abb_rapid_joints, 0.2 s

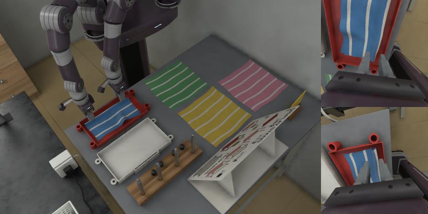R joints 47 25 61 89 3 5 -147, 259 -402 65, 1 0 -100, -99 -13 -1, 28. L joints -67 72 -8 93 0 23 164, 237 -228 62, 0 -1 -100, -99 -13 0, 28. Torso joints 790. Base. Camera 1123 -462 1122, -54 27 -80, 54 84 -8
T_ROB_R: MoveAbsJ [47.1,24.5,60.9,88.9,2.9,5.3,-147.2], vmax, fine, tool0;
T_ROB_R: g_MoveTo 28.1;
T_ROB_L: MoveAbsJ [-67.0,72.1,-8.4,92.8,0.3,22.8,164.3], vmax, fine, tool0;
T_ROB_L: g_MoveTo 28.1;
Set_torso [789.7];
Set_base [0.0,0.0,0.0];

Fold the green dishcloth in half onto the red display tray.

T_ROB_R: MoveAbsJ [45.5,19.5,59.3,93.0,2.0,7.9,-144.8], vmax, fine, tool0;
T_ROB_R: g_MoveTo 35.1;
T_ROB_L: MoveAbsJ [-66.0,67.4,-8.5,96.1,0.3,24.4,163.4], vmax, fine, tool0;
T_ROB_L: g_MoveTo 35.1;
